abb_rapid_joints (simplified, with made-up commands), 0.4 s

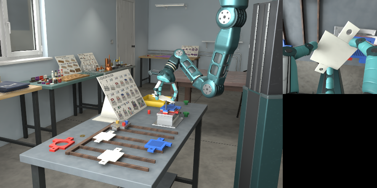R joints 55 6 124 51 -113 115, 342 -206 975, 16 -4 -99, -80 -59 -10, 83, tips 0 -40 152, 48 28 152, -47 27 152. Torso joints 756. Base. Camera 615 1201 1316, -11 -97 -22, -99 11 1
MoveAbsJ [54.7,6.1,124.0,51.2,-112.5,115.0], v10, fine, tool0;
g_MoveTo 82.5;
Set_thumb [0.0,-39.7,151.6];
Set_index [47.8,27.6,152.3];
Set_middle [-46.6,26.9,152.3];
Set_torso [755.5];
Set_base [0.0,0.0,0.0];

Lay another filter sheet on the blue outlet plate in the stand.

MoveAbsJ [59.7,9.2,122.4,32.4,-104.2,141.2], v200, fine, tool0;
g_MoveTo 68.0;
Set_thumb [0.0,-16.7,144.5];
Set_index [11.8,8.6,143.3];
Set_middle [-10.6,7.9,142.3];
Set_base [0.1,0.0,0.0];
